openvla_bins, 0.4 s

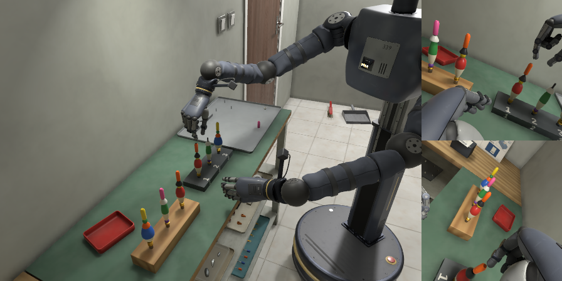R -40 -23 1064, 5 84 54, -60 46 -66, 12, tips 15 28 124, 15 66 126, 7 44 75, -10 40 66, -21 39 60. L 104 128 987, -6 1 100, 100 -6 7, 96, tips 15 12 123, 21 -106 124, 4 -106 125, -12 -107 122, -28 -104 102. Base. Camera 755, -5 -84 -54

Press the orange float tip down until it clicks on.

129 136 134 128 128 128 30 128 128 128 128 128 128 128 128 128 128 128 128 128 128 128 128 128 128 128 128 128 255 128 128 128 128 128 128 128 128 128 128 128 128 128 128 128 128 128 128
